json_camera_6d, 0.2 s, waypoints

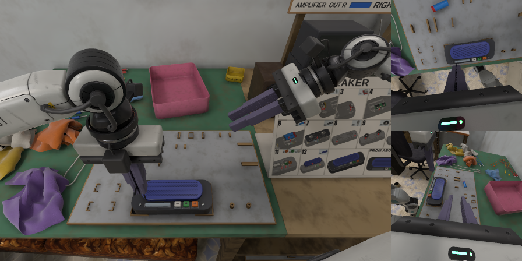R 96 -24 463, -77 41 49, 4 -73 68, 26. L -121 123 414, 0 71 71, 100 -1 1, 2. Base. Head -19 45. Camera 524, 0 -71 -71
{"right": {"position": [0.096, -0.024, 0.463], "rotation": [-0.632, -0.545, -0.550, 0.041, -0.733, 0.679], "gripper": 0.026}, "left": {"position": [-0.121, 0.123, 0.414], "rotation": [-0.013, -0.707, 0.708, 1.000, -0.009, 0.010], "gripper": 0.002}, "base": [0.000, 0.000, 0.000], "head": [-0.339, 0.787]}

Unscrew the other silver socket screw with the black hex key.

{"right": {"position": [0.096, -0.024, 0.463], "rotation": [-0.633, -0.545, -0.550, 0.041, -0.733, 0.679], "gripper": 0.026}, "left": {"position": [-0.106, 0.122, 0.415], "rotation": [0.422, -0.641, 0.642, 0.907, 0.299, -0.297], "gripper": 0.000}, "base": [0.000, 0.000, 0.000], "head": [-0.339, 0.787]}
